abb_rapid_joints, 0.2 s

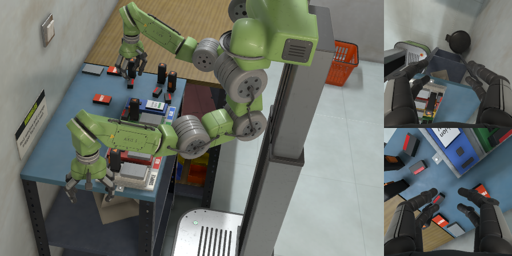R joints 9 -17 73 56 119 149 60, 484 -257 110, 0 1 -100, 64 77 0, 39, tips 19 -27 147, 18 27 146, -18 27 147, -18 -27 147. L joints 30 -15 83 49 72 -161 -123, 441 406 164, 0 0 -100, 96 27 0, 76, tips 18 46 146, 18 -46 147, -18 -46 147, -18 46 147. Torso joints 762. Base. Camera 127 1242 1226, 5 -74 -67, -99 -14 9
T_ROB_R: MoveAbsJ [8.7,-16.5,73.4,56.4,119.0,149.5,59.6], vmax, fine, tool0;
T_ROB_R: g_MoveTo 38.8;
T_ROB_R: Set_thumb [18.8,-27.4,147.0];
T_ROB_R: Set_index [18.4,27.4,146.3];
T_ROB_R: Set_middle [-18.4,27.0,146.5];
T_ROB_R: Set_ring [-18.4,-26.8,146.6];
T_ROB_L: MoveAbsJ [30.2,-14.5,83.3,48.8,72.0,-161.2,-122.6], vmax, fine, tool0;
T_ROB_L: g_MoveTo 76.2;
T_ROB_L: Set_thumb [18.4,46.0,146.2];
T_ROB_L: Set_index [18.4,-46.1,146.5];
T_ROB_L: Set_middle [-18.4,-46.1,146.5];
T_ROB_L: Set_ring [-18.4,46.2,146.6];
Set_torso [761.6];
Set_base [0.0,0.0,0.0];

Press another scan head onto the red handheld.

T_ROB_R: MoveAbsJ [13.4,-8.7,60.2,61.3,120.0,147.9,82.1], vmax, fine, tool0;
T_ROB_R: g_MoveTo 39.2;
T_ROB_R: Set_index [18.4,27.3,146.3];
T_ROB_R: Set_middle [-18.4,26.7,146.6];
T_ROB_R: Set_ring [-18.4,-27.1,146.7];
T_ROB_L: MoveAbsJ [30.2,-14.5,83.2,48.9,71.9,-161.2,-122.6], vmax, fine, tool0;
T_ROB_L: g_MoveTo 76.8;
T_ROB_L: Set_index [18.4,-46.7,146.4];
T_ROB_L: Set_middle [-18.4,-46.9,146.5];
T_ROB_L: Set_ring [-18.4,45.8,146.5];
